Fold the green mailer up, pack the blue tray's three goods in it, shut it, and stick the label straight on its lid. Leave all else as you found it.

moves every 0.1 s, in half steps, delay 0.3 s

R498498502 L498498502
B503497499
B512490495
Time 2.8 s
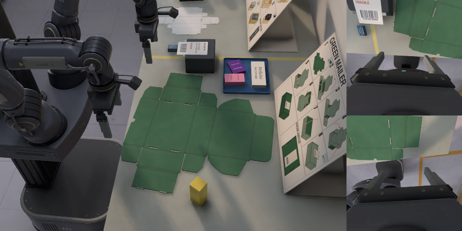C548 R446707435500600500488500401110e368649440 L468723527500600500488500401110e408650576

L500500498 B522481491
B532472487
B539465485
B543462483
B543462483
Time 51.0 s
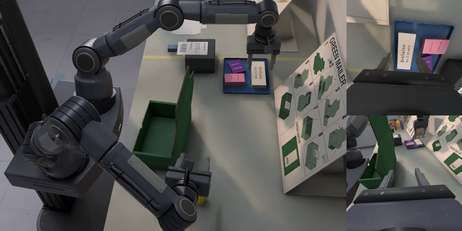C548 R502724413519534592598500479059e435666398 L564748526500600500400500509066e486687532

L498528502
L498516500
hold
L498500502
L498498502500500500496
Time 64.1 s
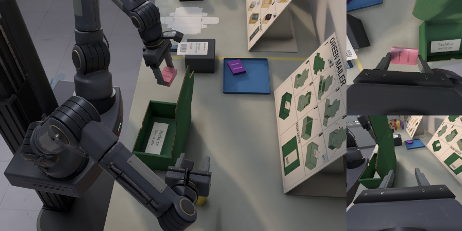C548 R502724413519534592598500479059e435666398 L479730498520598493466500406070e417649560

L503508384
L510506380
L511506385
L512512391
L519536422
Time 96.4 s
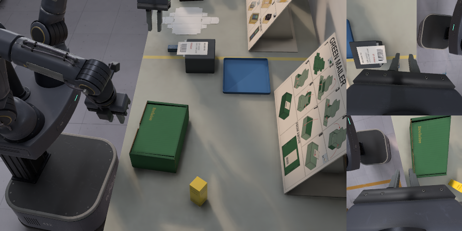C548 R446720445505597525598500478025e370650458 L470720553494596474403500522024e397651584

L520526518493490423500
L522524517493488423500
L520520516492490427500
L517516514492492431500
L512512515493490439500
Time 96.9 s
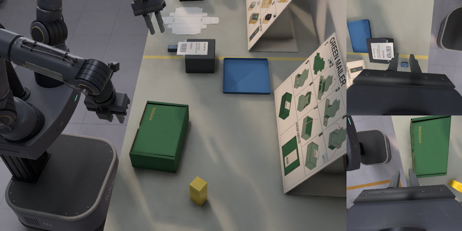C548 R445719445505597525598500478025e370650458 L473724555531590471409537517032e382648592

L507510513494492449500
L507508511495494455500
L505506507497496459500
L503502506497496473500
hold
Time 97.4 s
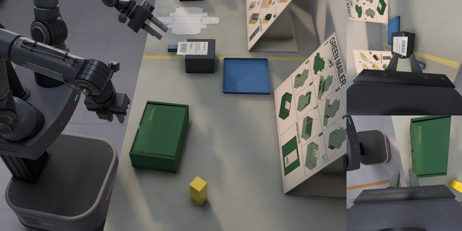C548 R445719445505597525598500478025e370650458 L477729559579554471445583506032e374649598

hold
L513522495500500480500e568512484
L527546491499502460500
L533550490496502461500
L542534485497500473500e620556473
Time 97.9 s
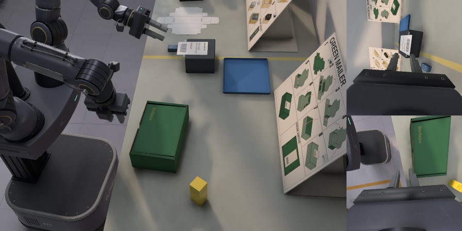C548 R445719445505597525598500478025e370650458 L478730560589537472463593503032e380649596

L546520485498500484500e578542483
L538508488
L523500491500500498468
L511496495
hold
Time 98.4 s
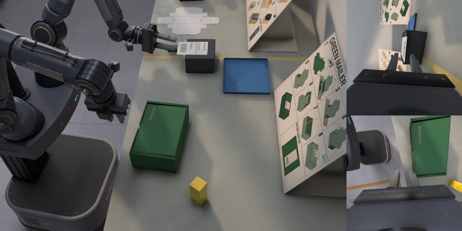C548 R445719445506597525598500478025e370650458 L489740557595511471489599501032e411660588

hold
hold
hold
hold
hold
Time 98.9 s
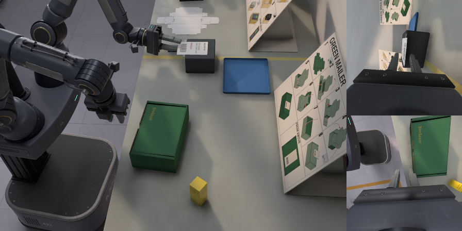C548 R445719445505597525598500478025e370650458 L492741555595510471490599501023e413661587

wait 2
L494502499
L492502501
L490502501
L488502501
L484500502
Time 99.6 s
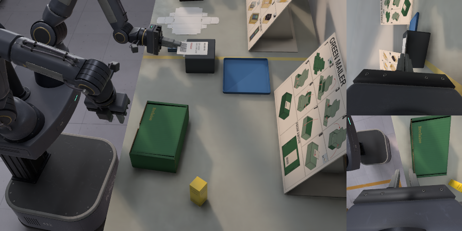C548 R445719445505597525598500478025e370650458 L492740555595509471491600501000e413661587

L480500502
L480498502
L488496501
R500500500
hold
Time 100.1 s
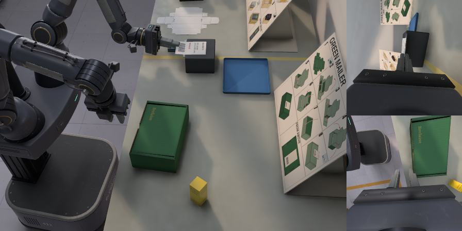C548 R445719445506597525598500478025e370650458 L490740556595510471490600501000e413661587

hold
L491472495
L481446486500502500500
L478446461500506502500
L483458436500510504500
